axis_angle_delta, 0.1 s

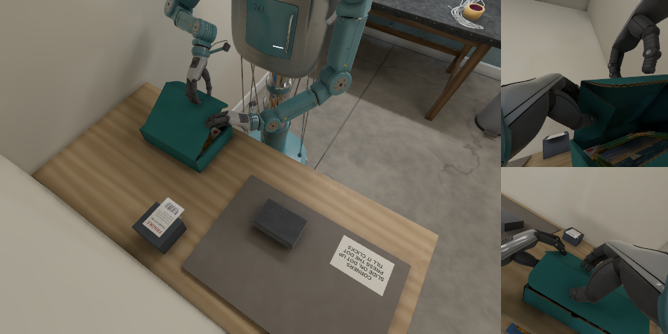R 407 -101 183, 18 29 -94, 98 0 19, 50, tips 15 14 124, 21 79 126, 4 79 125. L 468 -24 140, 57 -75 -33, -50 0 -87, 22, tips 15 -28 125, 22 -64 126, 4 -64 126. Base. Camera 942 468 922, -43 -30 -85, -55 84 -1

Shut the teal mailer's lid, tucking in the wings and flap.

right position: 0.0 0.0 0.0; gripper: 5.0; thumb: 0.0 0.0 0.0; index: 0.0 0.0 0.0; middle: 0.0 0.0 0.0
left position: -0.1 2.7 -0.1; rotation: 0.52 0.01 0.85 5.9; gripper: 2.4; thumb: 0.0 0.1 -0.1; index: 0.0 -0.2 -0.1; middle: 0.0 -0.2 -0.1
base: 0.0 0.0 0.0
